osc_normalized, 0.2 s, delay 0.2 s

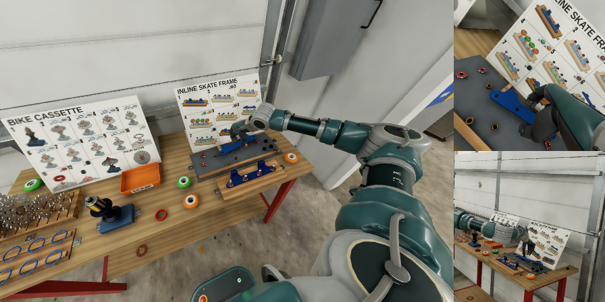R 577 -280 66, 1 0 -100, 98 22 1, 42, tips 15 18 124, 23 75 126, 6 75 125, -10 41 59, -22 40 54. Base. Head -23 48. Camera 126 -35 566, 62 -26 -74, -39 -92 0

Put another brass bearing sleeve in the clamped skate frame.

[-0.022, 0.015, -0.025, 0.000, 0.000, 0.000, 0.09, 0.000, 0.000, 0.000, 0.000, 0.000, 0.000, 0.000, 0.000, 0.000, 0.001, 0.000, 0.007, -0.001, 0.000, 0.009, 0.000, 0.000, 0.000, 0.000, 0.000]
